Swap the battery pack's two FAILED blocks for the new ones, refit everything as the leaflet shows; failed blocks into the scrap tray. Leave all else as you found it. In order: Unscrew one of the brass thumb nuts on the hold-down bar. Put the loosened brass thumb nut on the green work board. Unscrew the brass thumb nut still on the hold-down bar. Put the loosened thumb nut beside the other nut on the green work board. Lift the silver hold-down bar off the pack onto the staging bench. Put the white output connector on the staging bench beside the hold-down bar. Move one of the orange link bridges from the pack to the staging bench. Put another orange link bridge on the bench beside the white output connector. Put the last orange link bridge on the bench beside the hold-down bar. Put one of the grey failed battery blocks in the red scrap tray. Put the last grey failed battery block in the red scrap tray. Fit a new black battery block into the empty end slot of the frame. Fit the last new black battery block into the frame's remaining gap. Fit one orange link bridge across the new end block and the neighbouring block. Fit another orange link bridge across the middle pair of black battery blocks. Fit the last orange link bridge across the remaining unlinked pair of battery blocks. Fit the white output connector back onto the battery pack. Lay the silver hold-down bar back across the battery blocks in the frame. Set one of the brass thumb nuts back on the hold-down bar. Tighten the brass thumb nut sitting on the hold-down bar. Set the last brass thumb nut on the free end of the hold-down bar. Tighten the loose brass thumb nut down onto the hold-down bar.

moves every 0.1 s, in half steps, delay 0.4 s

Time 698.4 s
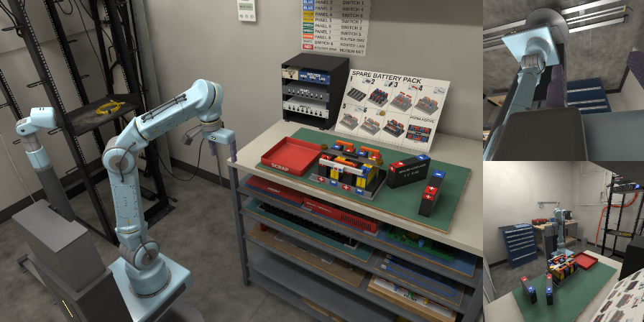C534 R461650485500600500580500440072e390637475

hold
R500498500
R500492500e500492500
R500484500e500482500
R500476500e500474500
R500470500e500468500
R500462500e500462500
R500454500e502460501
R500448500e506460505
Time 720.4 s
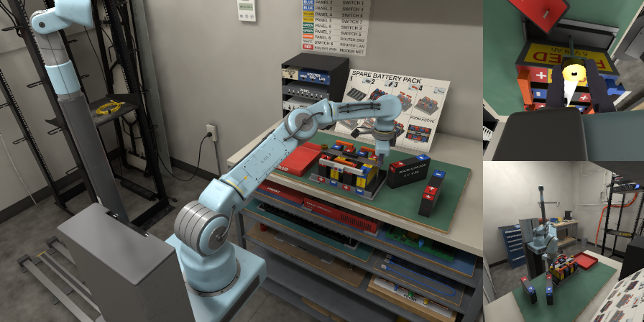C534 R603683509501600500482501402025e527627480

R493498490498392501500e500478485
R495498489500392500500e502478485
R498498488500394500500
R500498487500394500500
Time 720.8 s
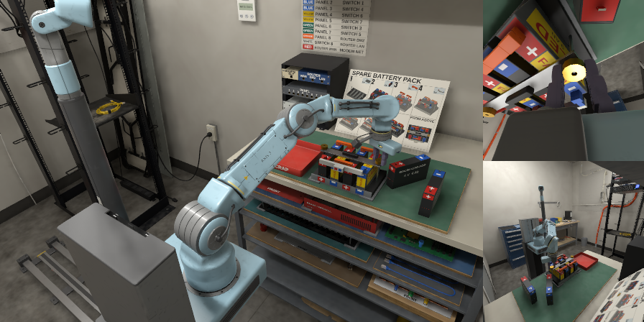C534 R601683508500600501558500419025e526621477

R502498487500394500500
R504498486500394500500
R507498488498392501500
R509498489498392501500
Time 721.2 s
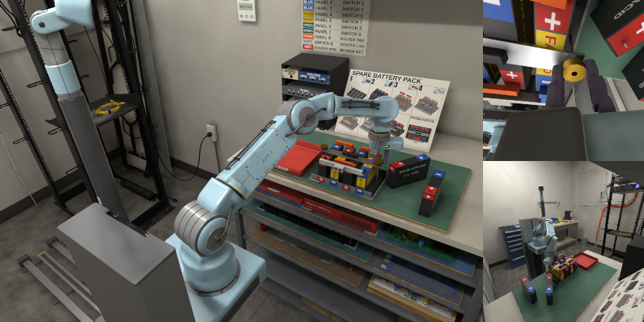C534 R599683506500600501599500487024e526616474

R512498490501394502500
R510498493501408502500
R511498495500426500500e510508493
R507498496500456500500
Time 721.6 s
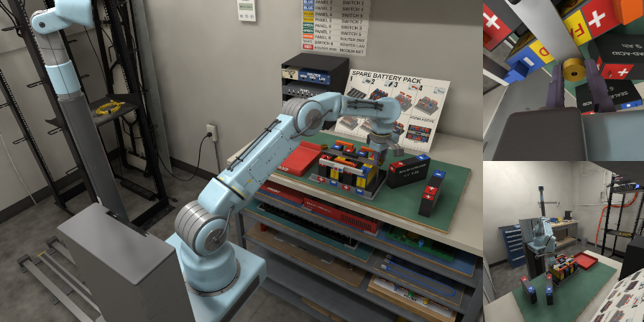C534 R600683504500600500584500554025e529613468

R505498496500484500500
hold
hold
R501498498500502500511
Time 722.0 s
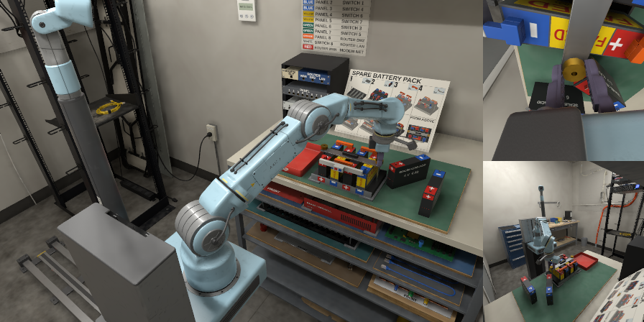C534 R602683503500600500520500598025e533614464

hold
hold
hold
R498502501500512500500
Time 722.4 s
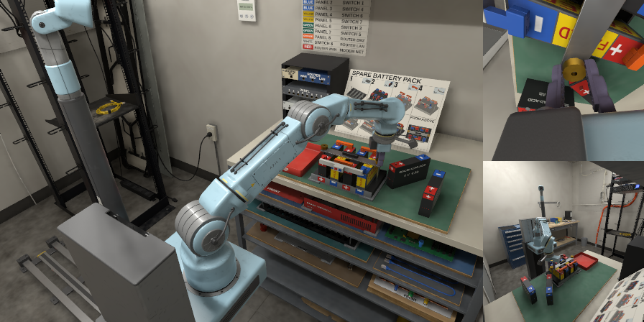C534 R602683503500600500512500599025e533614464

R495502497500536500500
R489500497500562500500
R488498502500586500500
R488498508500602500500
